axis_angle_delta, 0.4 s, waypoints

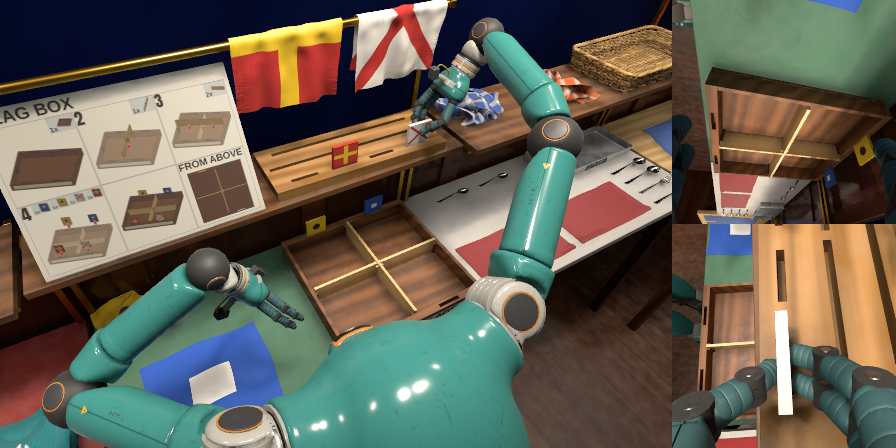R 506 -387 1229, 3 55 -83, 100 -3 1, 2, tips 0 -9 145, 12 9 146, -12 10 146. L 360 76 1024, 15 -49 -86, 98 21 5, 126, tips 0 75 145, 12 -74 147, -12 -74 147. Base. Camera -166 224 1795, 61 -34 -71, -48 -88 2

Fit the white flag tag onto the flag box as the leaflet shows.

right position: -1.0 0.4 2.5; rotation: 0.56 0.79 0.22 0.8; gripper: 0.0; thumb: 0.0 2.5 -1.6; index: 0.0 -2.0 -1.0; middle: 0.0 -2.1 -1.1
left position: 0.0 0.1 0.0; index: 0.0 0.0 0.0; middle: 0.0 0.0 0.0
base: 0.0 0.0 0.0
